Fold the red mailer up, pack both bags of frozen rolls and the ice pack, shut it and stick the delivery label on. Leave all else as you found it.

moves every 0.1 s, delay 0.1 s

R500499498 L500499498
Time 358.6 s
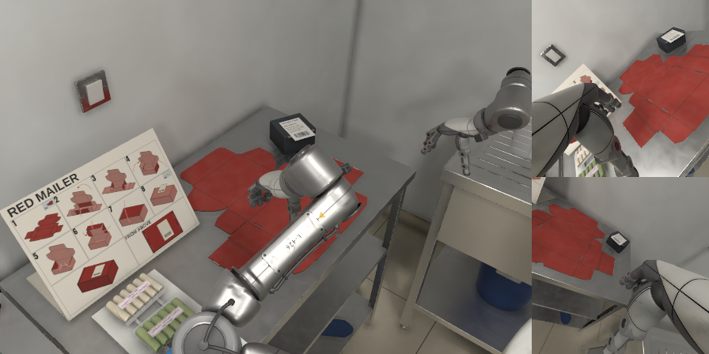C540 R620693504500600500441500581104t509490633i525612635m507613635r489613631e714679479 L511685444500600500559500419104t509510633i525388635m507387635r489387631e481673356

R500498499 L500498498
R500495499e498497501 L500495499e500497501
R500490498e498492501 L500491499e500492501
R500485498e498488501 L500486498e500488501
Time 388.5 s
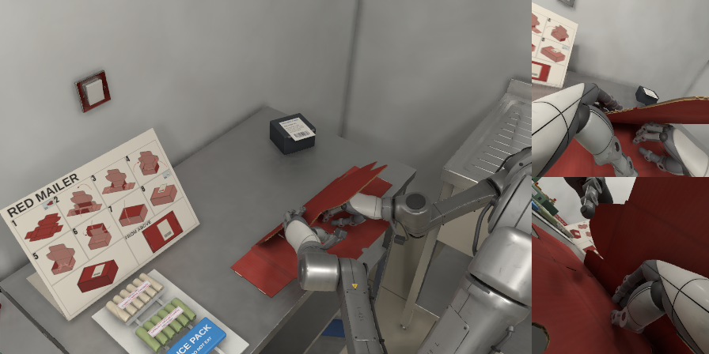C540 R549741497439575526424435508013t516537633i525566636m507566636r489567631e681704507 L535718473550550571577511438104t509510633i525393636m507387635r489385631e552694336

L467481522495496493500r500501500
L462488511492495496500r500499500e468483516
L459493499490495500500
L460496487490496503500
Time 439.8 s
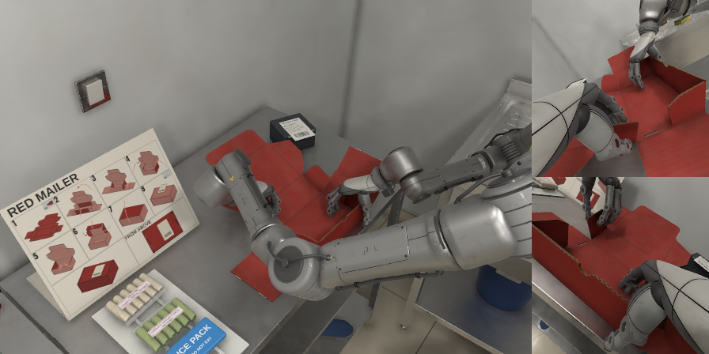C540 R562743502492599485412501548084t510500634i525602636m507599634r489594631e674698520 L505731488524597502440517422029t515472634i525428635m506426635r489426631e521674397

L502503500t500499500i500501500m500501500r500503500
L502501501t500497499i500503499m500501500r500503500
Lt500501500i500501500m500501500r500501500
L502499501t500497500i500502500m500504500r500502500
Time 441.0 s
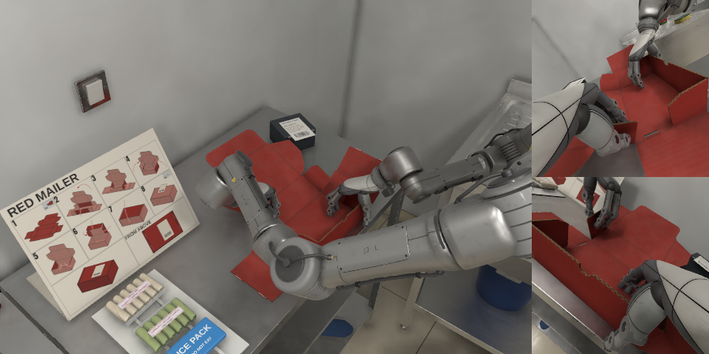C540 R562743502492599485412501548084t510500634i525602636m507599634r489594631e674698520 L506732489524597502440517422010t516464634i525438635m506437635r489439631e522675398

Lt500497500i500505500m500505500
Lt500501500m500505500r500500499
Lt500494498i499502498m500500499r500502499
Lt501488496i499504497m500501498
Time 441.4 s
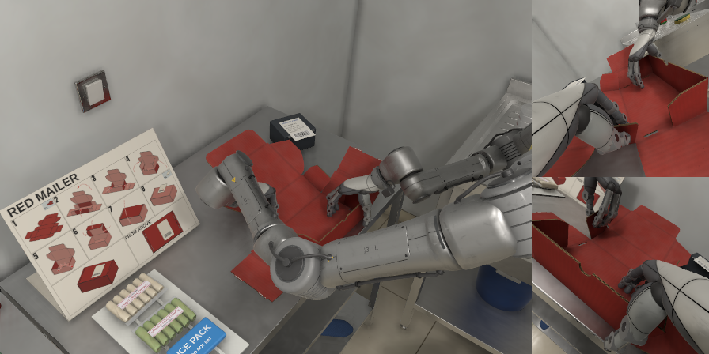C540 R562743502492599485412501548084t510500634i525602636m507599634r489594631e674697520 L506732489524597502440517422003t516463634i525444636m506444635r489442632e522675398

Lt501483495i499506497m500502498
Lt501486495i499506498r500504498
Lt501487495i498507497m500504498r500505498
Lt501487495m500505498
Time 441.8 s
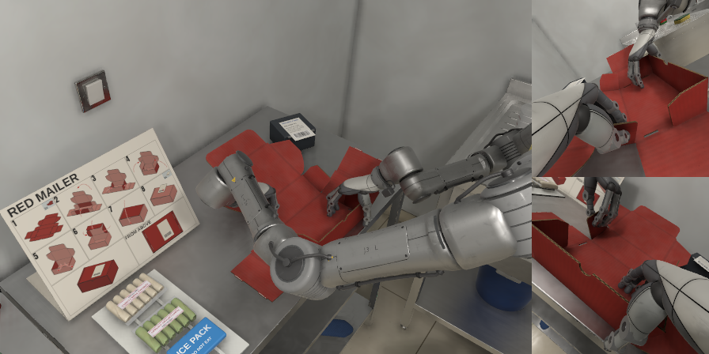C540 R562743502492599485412501548084t510500634i525602636m507599634r489594631e674698520 L506732489524597502440517422000t517459633i525445634m507443635r488441632e522675398

Lt501487495
Lt501486496
Lt501486496i499506498
L500499499t500486496
L500499498t500486495
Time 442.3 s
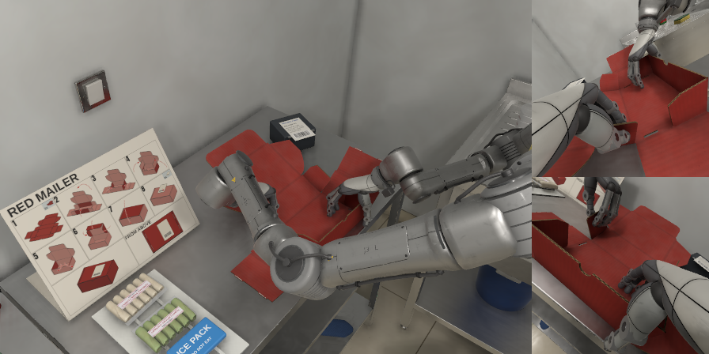C540 R562743502492599485412501548084t510500634i525602636m507599634r489594631e674698520 L506732489524597502440517422000t517459634i524446634m507444635r488442632e522675398

Lt500486495i499507497m499504498
L500499499t500486495
Lt500486495
Lt500486495
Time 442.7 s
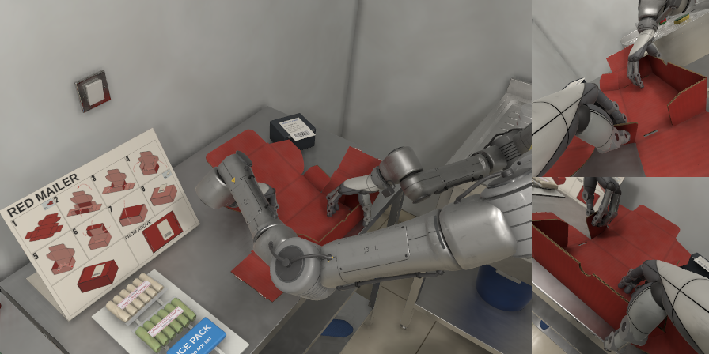C540 R562743502492599485412501548084t510500634i525602636m507599634r489594631e674698520 L506732489524597502440517422000t517460634i524446634m506443635r488442632e522675398

L505499496501499502500t500486495r501505498
L514500490505499506500t500486495
L519501486509500510500t500486495m500503498
L517503485511500512500t500486495m500503499e508517460
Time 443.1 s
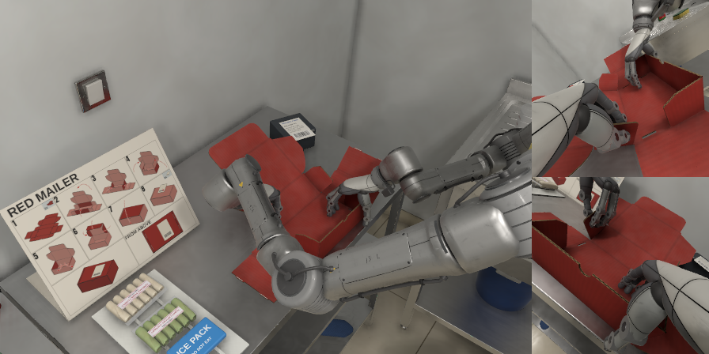C540 R562743502492599485412501548084t510500634i525602636m508598634r489594631e674697520 L509732487518598507439517423000t517460634i525446634m506444634r489442631e523678392

L513504489511500512500t500486495e509515465
L511505491511500512500t500486495
L510506492512500513500t500486495
L509507493512500513500t500486495
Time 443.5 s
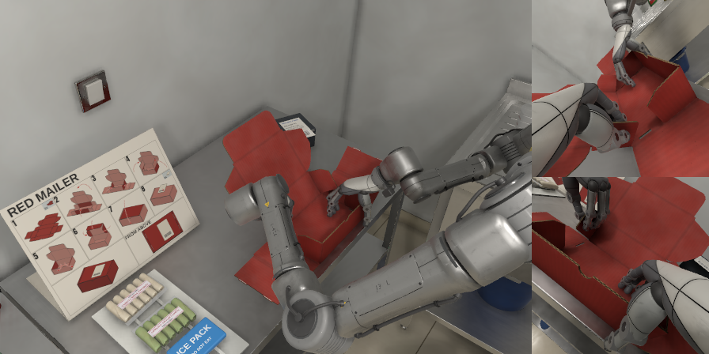C540 R562743501492599485412501548084t510500634i525602636m508598634r489594631e674698520 L513733483499597524436517426000t517459634i525445634m506444635r489443631e527685376

L508508493512500513500t500487495
L508509493512500513500t500487495
L508510494512500513500t499487496
L507511494512500513500t499487496
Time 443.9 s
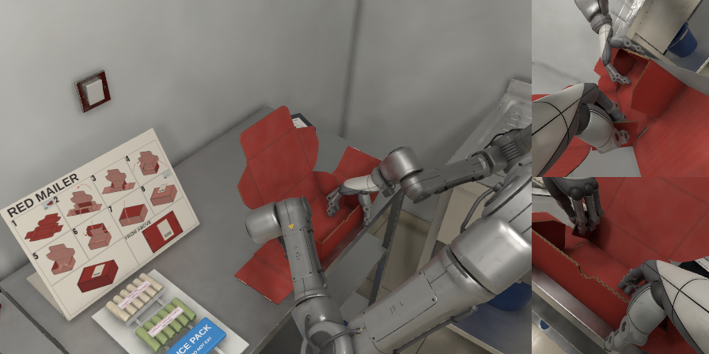C540 R562743501492599485412501548084t510500634i525602636m508598634r489594631e674698520 L515735481480589540432517429000t517459633i525445634m506444635r489443631e535691364

L506511495512500513500t499487496i498508497
L504511496511500513500t499487495
L502510498511499513500t499487495
L502509499512499514500t499487495
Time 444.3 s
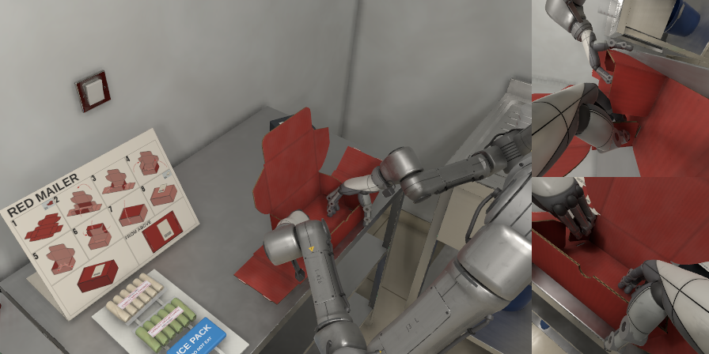C540 R562743501492599485412501548084t510500634i525602636m508599634r489594631e673698520 L517738479464576555429516432000t517459634i524445635m506444635r489443631e544697356

L501507499510500511500t499487496
Lt499487496
Lt499487496
Lt499487496r500505498
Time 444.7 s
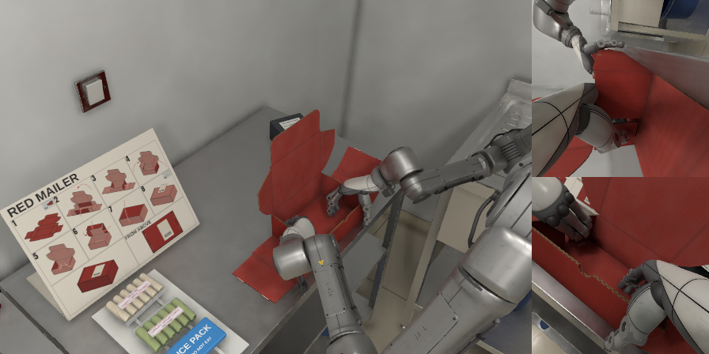C540 R562743501492599485412501548084t510500634i525602636m508599634r489594631e673698520 L517739479456565562427514433000t517459634i524446635m506443635r489442632e550699352

Lt499487496
R503493499499499498500 Lt499487496m500503499
R505472498499496498500 Lt499487495
R505452498499496499500t500499500i500501500m499505501r500509500e494483522 Lt499487495
R504445499499497499500m500506500 Lt499487495
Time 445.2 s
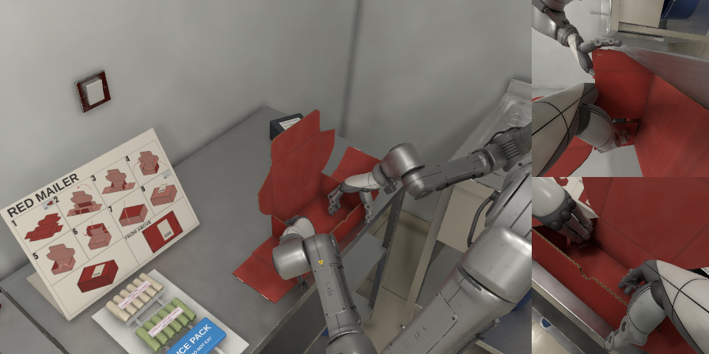C540 R563738501494599485411502546083t510500634i525602636m507597635r489594631e673696522 L517739479456565562427514433000t517459634i524446635m507443635r489442632e549699352

R504449504500495499500m500503500r500506500 Lt499487495
R505456512501490499500 Lt499487496
R506466519502485499500t500499500i500502500m499500500 Lt499487496
R506477524502482500500t500505501i500499500m500499500 Lt499487496r500506497
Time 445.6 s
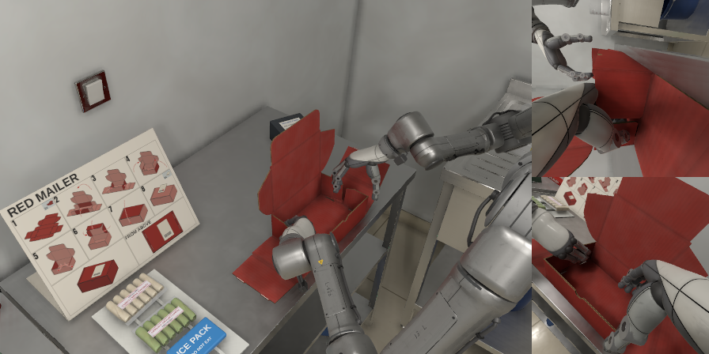C540 R565717503496599485408502538087t510499634i525603636m507602636r489603631e671688533 L517739479456565562427514433000t517459633i524446635m507443635r489442632e550699352

R507485526503482500500t500501500i500500499r500499500 Lt499487496
R507489526503482500500t500499500i500501500 Lt499487495
R508490526502481501500t500506500i500497501m500497500r500499500 Lt499487495r500505498
R508491525502481502500t500499500i500498500m500499500 Lt498487496
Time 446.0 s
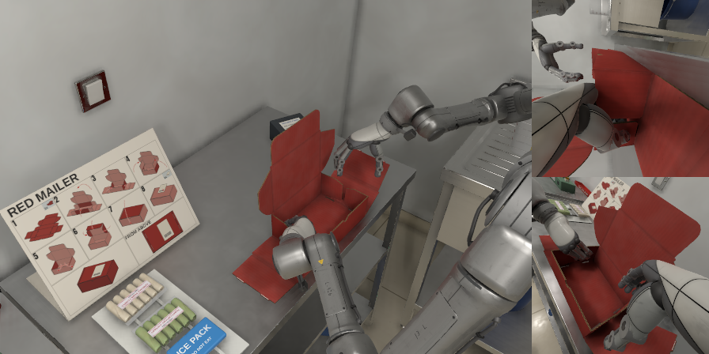C540 R567710512499599488401501516085t510501634i525603635m507602636r489602631e675673545 L517739479456565562427514433000t517459634i524446635m507444635r489443631e550699351

R510493525501482503500t500499500i500500499 Lt498487496
R511495525500482505500t500508500i500496500m500498500 Lt498487496
R512497524499482506500t500498499i500499500m500501500 Lt498487496
R512499524498483507500t499498500i500498500m500500499 Lt498487496
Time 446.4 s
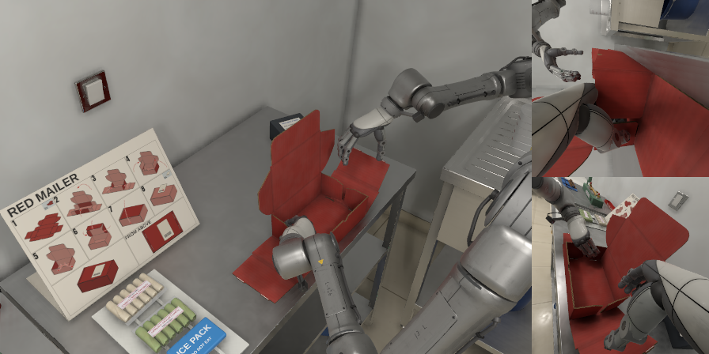C540 R571707523499600490401498487084t510501634i525602635m507600636r489602631e683658553 L517739479456565562427514433000t517459634i524446635m507444635r489442632e550699351

R512500523497484508500t499496500i500502500m500502500 Lt498487495
R513500523497484508500t500499500m500501500 Lt498487495
R513501522497484509500 Lt498487495
R512502522497485510500 Lt498487496m500502499
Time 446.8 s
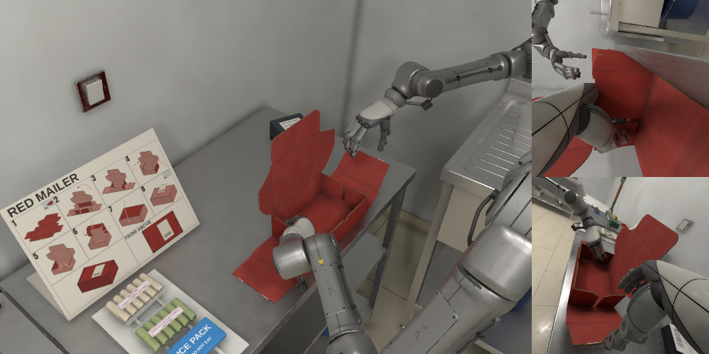C540 R576707535490598485409485460084t510501634i525601636m507601635r489602631e690645557 L517739479456565562427514433000t517459634i524446635m507443635r489442632e550699351

R512505520496486511500 Lt498487496
R511508518494487513500 Lt498487496
R509510516493489514500 Lt498487496
R508512515492491514500 Lt498487496
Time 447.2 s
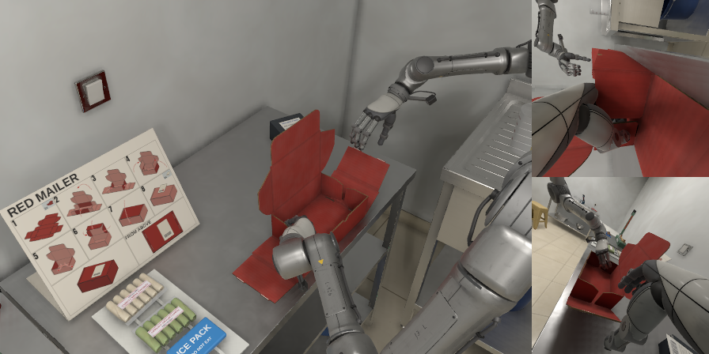C540 R580708543478595478422470446084t510501634i525601636m507601635r489602631e693648555 L517739479456565562427514433000t517459634i524446635m507443635r489442632e550699351

R508513514492492515500 Lt498487496
R507514513492492515500 Lt498488495
R507515514492493515500 Lt498488495
R506515514492493514500 Lt498488496
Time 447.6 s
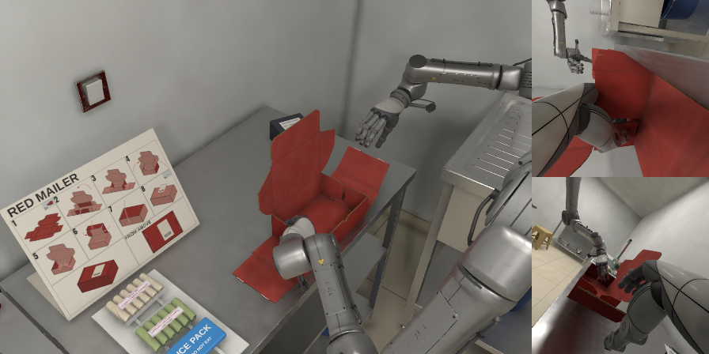C540 R584713550460583461441444441084t510501634i525601636m507601635r489602631e690662550 L517739479456565562427514433000t517459634i524446635m507443635r489442632e550699351

R505511509494494511500 Lt498488496
R502505503497497505500 Lt498488496
Lt498487496
Lt498488496
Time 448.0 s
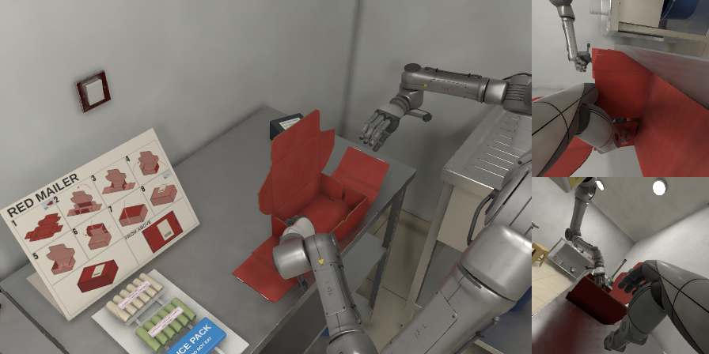C540 R585718555450571451456430444084t510501634i525601636m507601635r489602631e682670546 L517739479456565562427514433000t517459634i524446635m507444635r489443632e550699351

Lt498488496
Lt498488496
R500502499m500498500r500498500 Lt498488496
R503513503t500499500i500501500m500499500 Lt498488496
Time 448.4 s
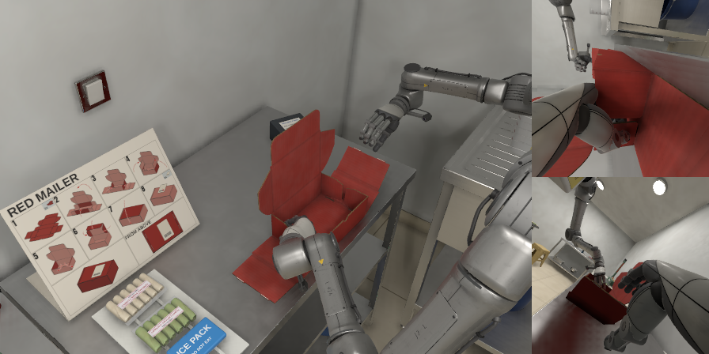C540 R586718555451572451456431443084t510501634i525601636m507601635r489602631e682670546 L517739479456565562427514433000t517460634i524446635m507443635r489443632e550699351

R505524506501500499500t500507500i500496500m500498500r500496500 Lt498488496r500506497
R503525503502500499500t500499500i500500499r500499500 Lt498488496
R498519497502500500500t500501500i500497500m500496500r500497500 Lt497488496
R489509485502500503500t500501500i500499500m500499500e494506497 Lt497488496r500505498
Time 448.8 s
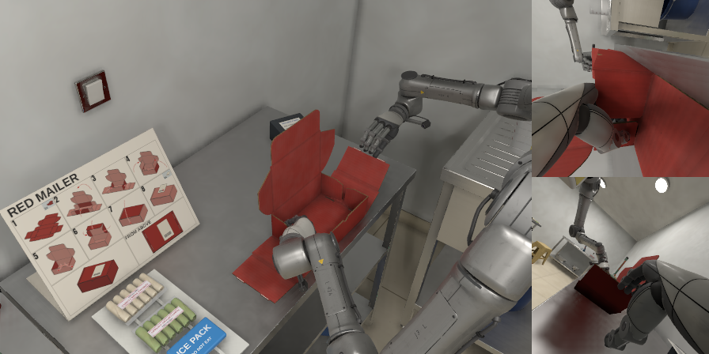C540 R587727556451573452456431442081t511502634i525600635m507599635r489599631e678673545 L517739479456565562427514433000t517460634i524446635m507444635r489443631e550699351

R479499475502500507500t500510500i500494501m500498500r500499500 Lt497488496
R474491470501499510500t500498499i500499500m500501500r500501500 Lt497488496
R473486469501499511500t499496499i500503500m500503500r500504500 Lt497488496
R473485469501499511500 Lt497488496
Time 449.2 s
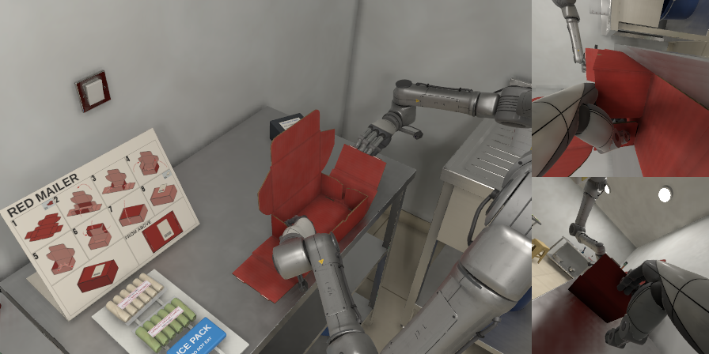C540 R579727548445568453462429441073t511507634i525596636m507597635r489597631e677677542 L517739479456565562427514433000t517460634i524446635m507444635r489443632e550699351

R472486469501499511500t500499500i500502500r500502500e491510492 Lt497488496
R471488469503498511500t500497500i500503500m500504500r500503500e488510492 Lt497488496
R471492469505499512500t500499500i500502499m500502500r500501500e486512490 Lt497488496
R475496473506500510500t500498500i500503499m500502500r500502500e488512490 Lt497488496
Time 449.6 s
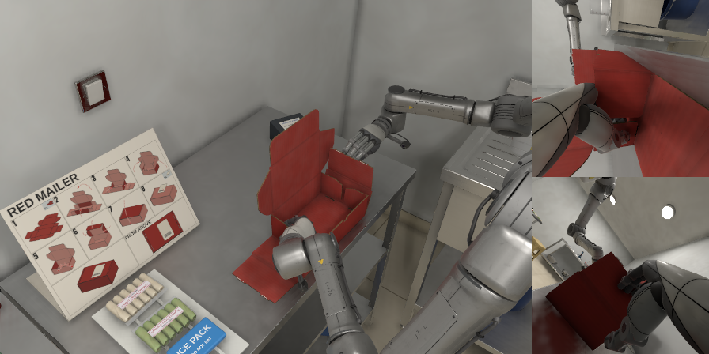C540 R565720533434559453477425437084t510501634i525600636m507602635r489602631e674682538 L517739479456565562427514433000t517460634i524446635m507444635r489443631e550699351

R480500477506500508500i500503499e490510491 Lt497488496
R483502481507501506500i500503500e493508493 Lt497488496
R485504484509502505500e497506494 Lt497488496
R488507487512504502500 Lt497488496
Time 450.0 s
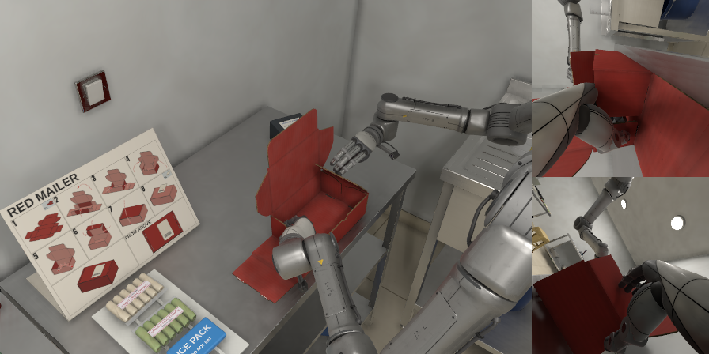C540 R556721525427556460485430430087t510500634i524603635m507603635r489603631e671686534 L517739479456565562427514433000t517460634i524446635m507444635r489444631e550699351

R492509490513506500500t500502500i501498500m500498500r500498500 Lt497488496
R495509493513508498500t500505501i500496501m500499500 Lt497488496
R496509494512508496500t500511501i500493501m500497500r500496500 Lt497488496
R497509495510508494500t501519500i500488501m500495500 Lt497488496
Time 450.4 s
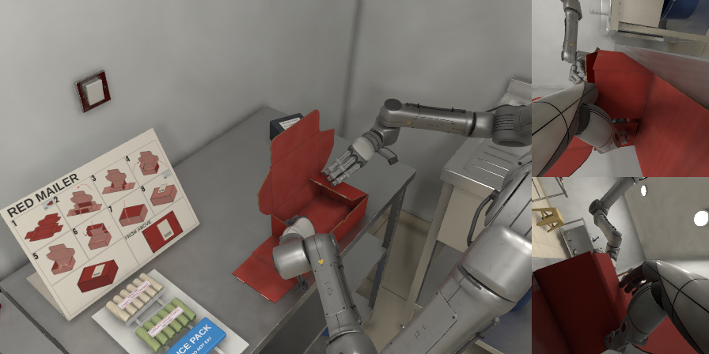C540 R552725522425562477478444420083t511503634i525603635m507601635r489601631e674687533 L517739479456565562427514433000t517460634i524446635m507444635r489443632e550699351

R498508496508507494500t501526498i499483501m500492500 Lt497488496r500506497
R500505497t499492499i500499500m500499500 Lt497488496
R500502497501501499500t498485499i501504499 Lt497488496
Rt497483499i501506499 Lt497488496
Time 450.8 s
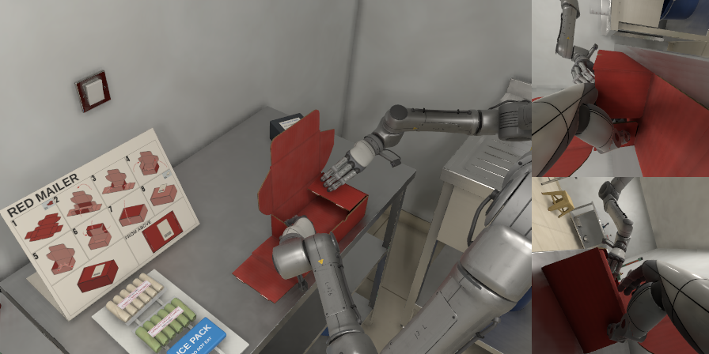C540 R552728521428568489469453417062t513516634i524593636m507595635r489599631e677684536 L517739479456565562427514433000t517460634i524446635m507444635r489443631e550699352

Rt499494500i501503500 Lt497488496
Rt500501500i501502500 Lt497488496
R500501499501501499500t501505500i501497500m500498500r500497500 Lt497488496
R499503499503502497500t500509501i500494501e498493507 Lt497488496
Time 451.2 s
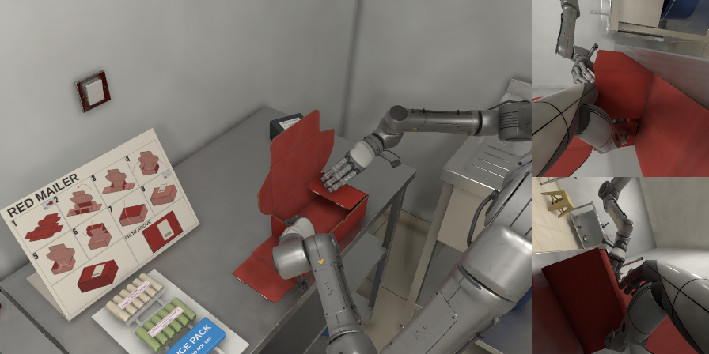C540 R552728521428568489468453418081t511502634i524600635m507598635r489599631e677684535 L517739479456565562427514433000t517460634i524446635m507444635r489443631e550699352

R498505499504503495500t500515501i500489501m500495500r500494500 Lt497488496
R497505500504504495500t500506500i500494500m500498500 Lt497488496
R498505499503504495500t499502500i500495500m500497500r500495500 Lt497488496
R498504499503504495500t499502499i500495500m500496500r500494500 Lt496488496
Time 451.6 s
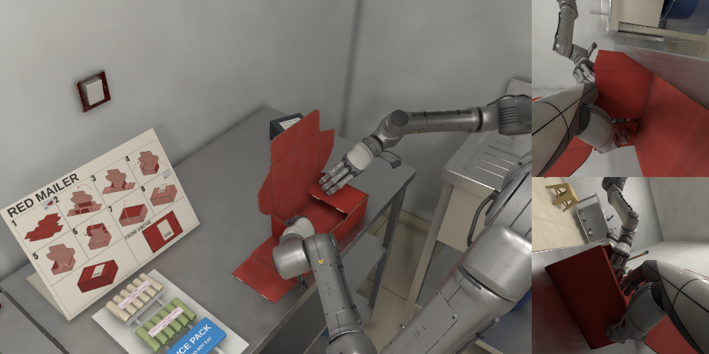C540 R551730521432574496461459417064t512513634i525593636m507594635r489592631e677681538 L517739479456565562427514433000t517460634i524446635m507444635r489443631e550699352

R499505500504504495500t500503500i500494500m500495500 Lt496488496m500501499
R500505500504504495500t500504500i500494500m500496500r500496500 Lt496488496
R501504499504504495500t500504500i500494500m500496500r500496500 Lt496488496
R501504499504504495500t500505499i500494499m500496499r500495500e498495504 Lt496488496
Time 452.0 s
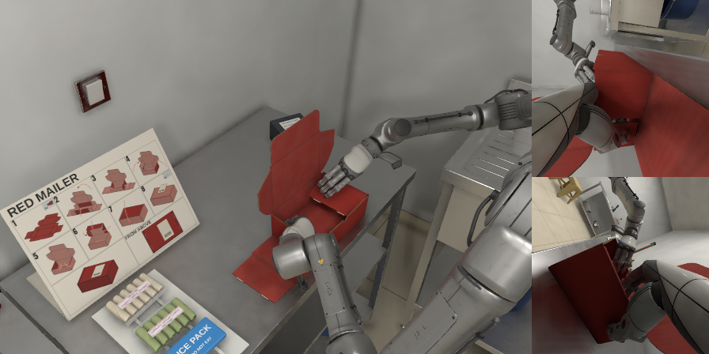C540 R551733521438579503454467418056t513516634i525589636m506588635r489586631e676678541 L517739479456565562427514433000t517460634i524446635m507443635r489443631e550699352

R501503499504503496500t500505499i500494499m500496499r500495500e498497502 Lt496488496
R501503499503503496500t500505499i500494500m500496500r500496500 Lt496488496
R502504499502504496500t500504499i500494500m500497500r500497500 Lt496488496
R502503500501504497500t500504500i500494500m500497500r500497500 Lt496488496
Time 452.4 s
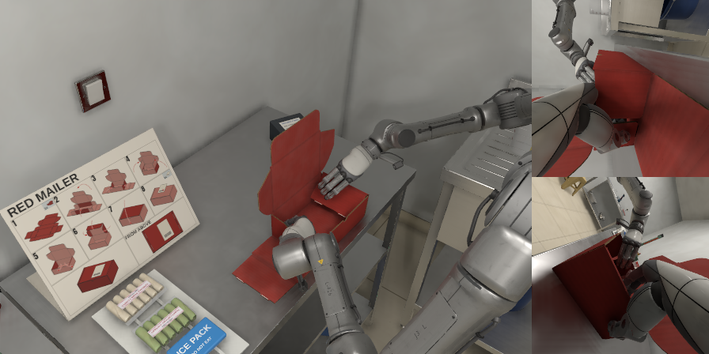C540 R551734521444582510448474419047t514520634i525585635m506583635r489580631e676677542 L517739479456565562427514433000t517460634i524446635m507443635r489443631e550699352

R502503500501504498500t499504500i500494500m500497500r500497500 Lt496488496
R502503500501504498500t499503500m500497500 Lt496488496
R502503500500503498500t500504499i500494499m500497500r500497500 Lt496488496
R502504500500503498500t500505499i500493499m500497500r500497500 Lt496488496
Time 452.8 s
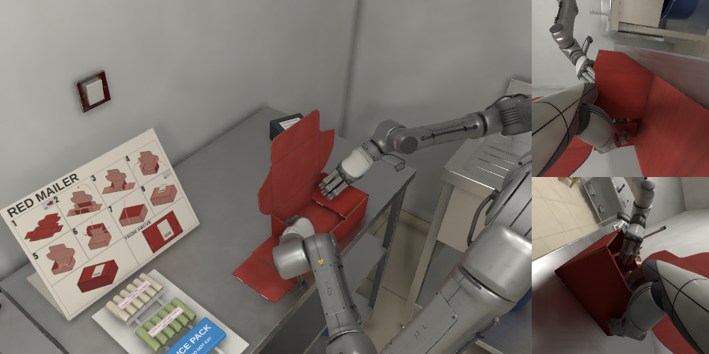C540 R552736521448584513442476422040t514524634i525581636m506579635r489577631e677681539 L517739479456565562427514433000t517460634i524446635m507443635r489443631e550699352

R501504500501503497500t500506499i500493499m500497500 Lt496488496
R501504500503503496500t500506499i500493499m500497499r499498500 Lt496488496
R501504499506502493500t500507499i499494499m500497499r499498500 Lt496488496
R500506498510501490500t500508499i499494499m500497500r500498500 Lt496488496
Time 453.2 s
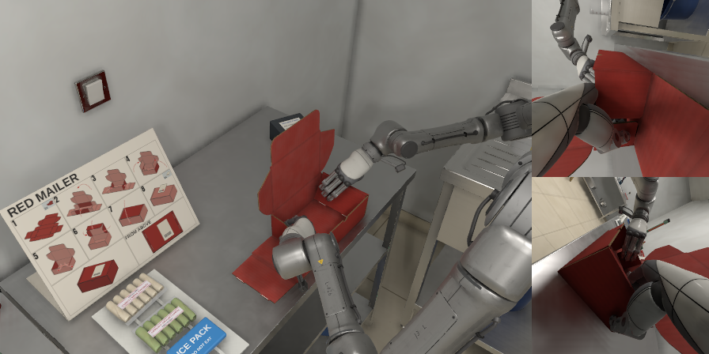C540 R553737522452586517438480424032t515528633i525576635m506576634r489574631e677684536 L517739479456565562427514433000t517460634i524446635m507443635r489443631e550699352

R499506498512500488500t499508498i500494499m500497500r500498500 Lt496488496
R499506498513500487500t499509498i500493499m500497500r500498500 Lt496488496
R499504499511500489500t499510498m500496500r500497500 Lt496488496
R501503500t499510498i500492499 Lt496488496
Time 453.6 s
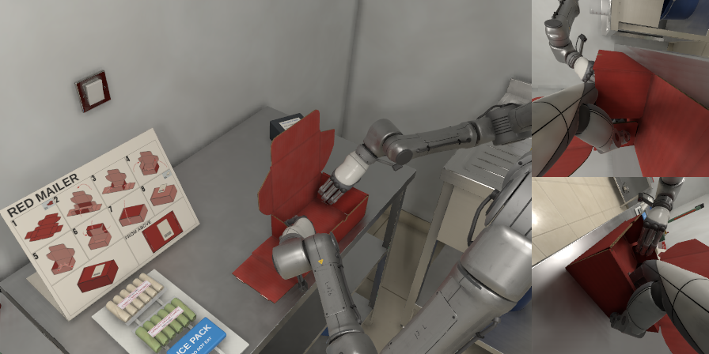C540 R553740522468589533436505423024t516532632i524573634m506572634r488571631e670686534 L517739479456565562427514433000t517460634i524446635m507443635r489443631e549699352

Rt499512497i500491499m500497500r500498500 Lt496488496
R502502502t499514496i499489498m500496499r500498500 Lt496488496
R502502502t499515496 Lt496488496
R503502503t499516495i499488497m500495498 Lt496488496
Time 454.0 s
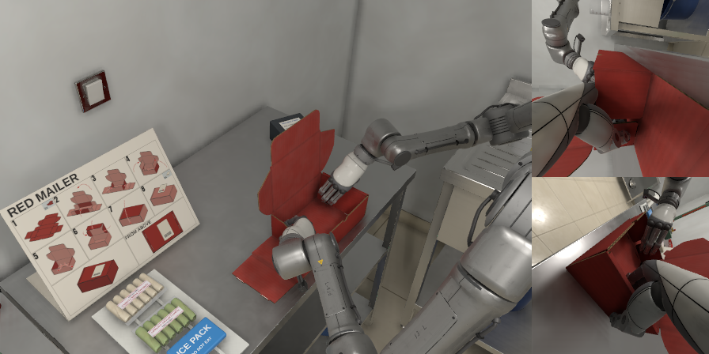C540 R553740522470589535436509423023t516533633i524573635m506571635r489568631e668686534 L517739479456565562427514433000t517460634i524446635m507443635r489443631e549699352

R503501503t499517495i500487497 Lt496488496
Rt499517495m500494498 Lt496488496
R503501503t499518494i499486496 Lt496488496
R503501503t499518493i499485496m500493497 Lt496488496m500501500
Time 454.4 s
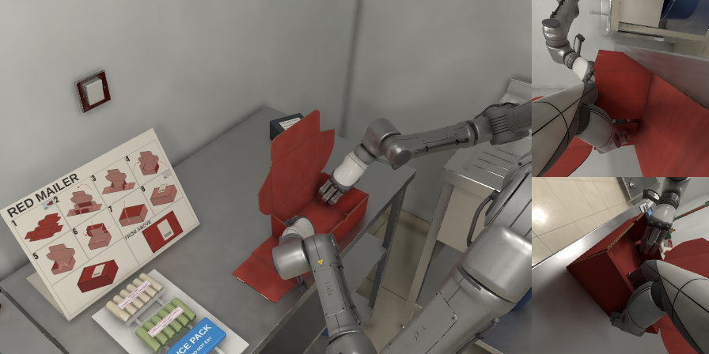C540 R553739522470589535436509423022t516534633i525574635m507571635r489568631e669686535 L517739479456565562427514433000t517460634i524446634m507443635r489443631e549699352

Rt499519493i499484496m500492497 Lt496488496i499507497
R502500502t499520493 Lt496488496
R502500502t498520492i498484495 Lt496488496
Rt499523492i498482495m499490497r500499500 Lt496488496i498506497
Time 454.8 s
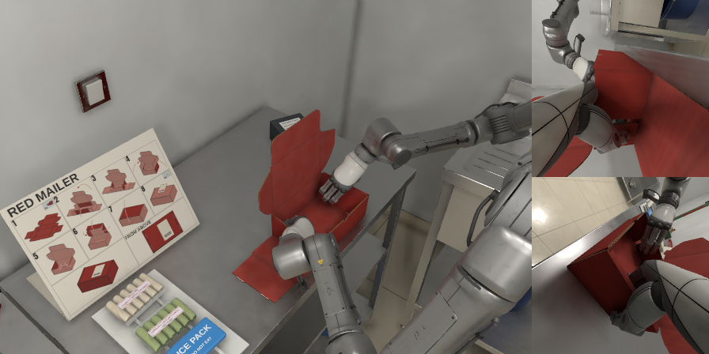C540 R554739523470589535436509423018t516536632i525571635m507569634r489568631e669685535 L517739479456565562427514433000t517460634i525446634m507443635r489442631e549699352

R501500501501500500500t499523491i498482495r500497500 Lt496488496
Rt499524491i498483495m499491497 Lt496488496
Rt498521492m500493498r500497500 Lt496488496i499507497
Rt498523490i499488496m500494498 Lt496488496
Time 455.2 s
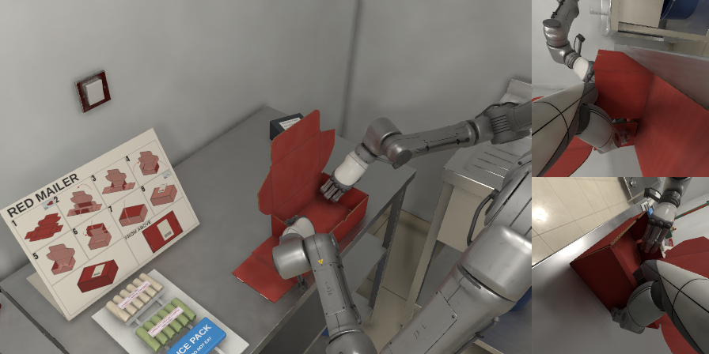C540 R554740524471589536436510424005t517542631i524563633m506563633r489565631e669685535 L517739479456565562427514433000t517460634i524446634m507443635r489443631e549699352

R500498498t498523490i499487496m500494498 Lt496488496
R500497498501500501500t498526488i498485495m500492497r500497500 Lt496488496
R500497498t498527488i498484494m500491497r500497500 Lt496488496
R500497498501500502500t498529486i498482493m500489496r500497500 Lt497488496
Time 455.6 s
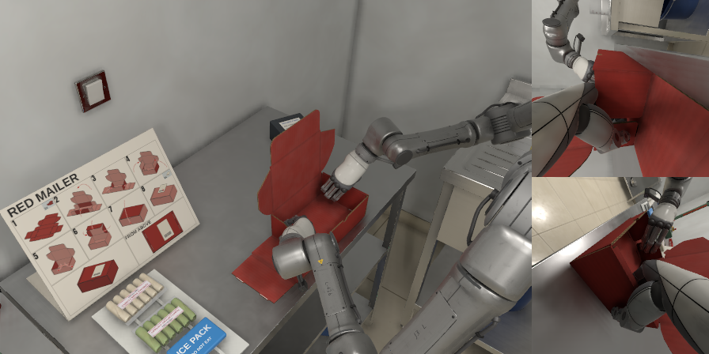C540 R554739524470588536436510424004t517542632i524562634m506562633r489562632e670685535 L517739479456565562427514433000t517460634i525446634m507443635r489443631e550699352

R500497499t498531485r500494498 Lt497488496
R501497499501499501500t499532484i497481492m499488495r500493497 Lt497488496
Rt498530485i497483493m499489495 Lt497488496
R500499499501500500500t496523490i497488495m499492496r500496498 Lt497488496
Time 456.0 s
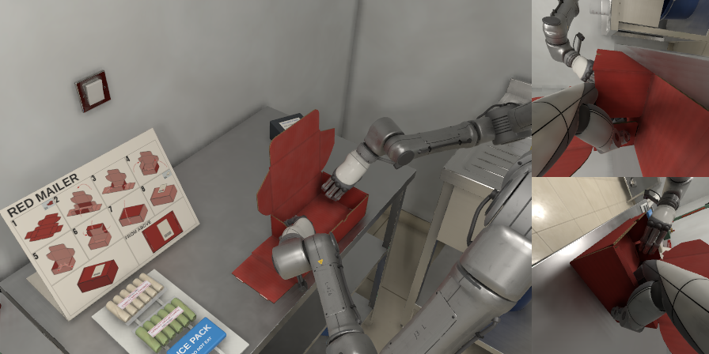C540 R554738523468587537437509423003t517542632i527562635m507561634r488560631e670686535 L517739479456565562427514433000t517460634i525446634m507443635r489443631e550699351

Rt496525489i496487495m499491496 Lt497488496
Rt495523490i497488495m499492496 Lt497488496
R501500499502500503500t494517493i498491497m499493497r501498499 Lt497488496
R501500499505499509500t493514495i499492498m499494498 Lt497488496
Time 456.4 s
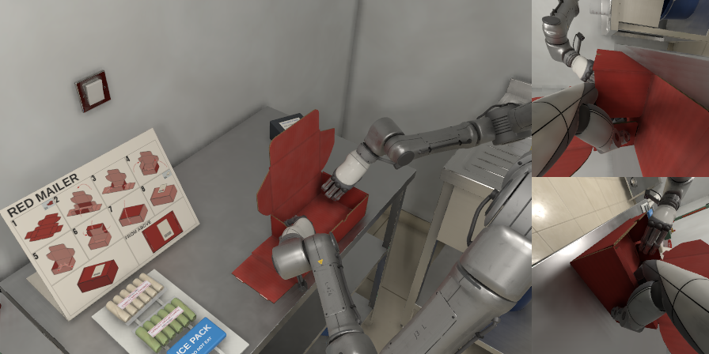C540 R554738523468587538436510423004t517541632i525562635m507561634r488560631e670686534 L517739479456565562427514433000t517460634i525446634m507443635r489443631e549699352

R502501498507499514500t493510497i499495499m500495498r500499499 Lt497488496
R502501497508499516500t494510497i499496499 Lt497488496
R502502497508499515500t495510497i499498499m500496498 Lt497488496
R502503498509499515500t495512496i499496499m500495498r500501500 Lt497488496
